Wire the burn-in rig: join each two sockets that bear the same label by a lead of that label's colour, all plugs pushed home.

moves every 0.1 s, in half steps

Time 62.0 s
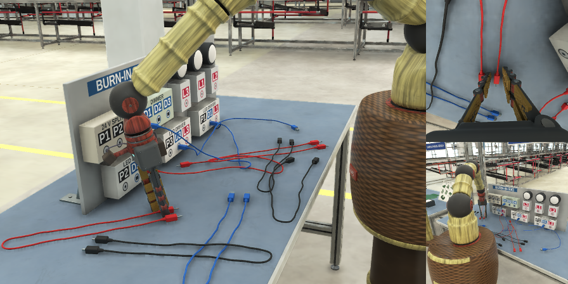C520 R467631506518598509458499591029e536498520

hold
hold
hold
hold
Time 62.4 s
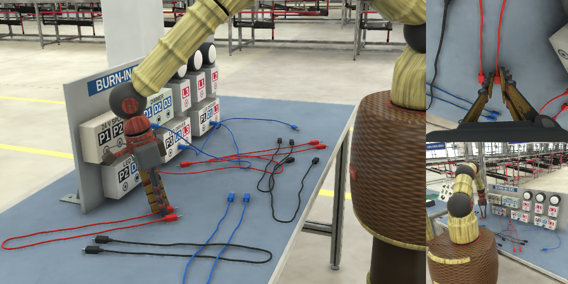C520 R466631506518598509458499591014e536498520

hold
hold
hold
hold
hold
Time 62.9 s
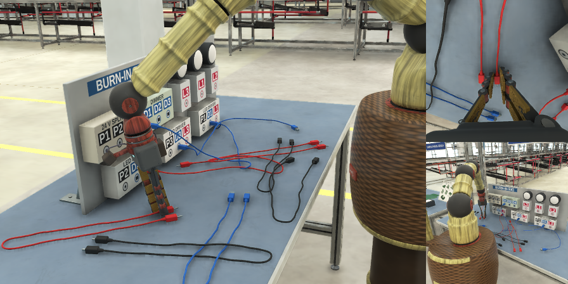C520 R466631506518598509458499591014e536498520

R505472503
R505442507498496500500
R505412515498490500500
R508400526500486500500
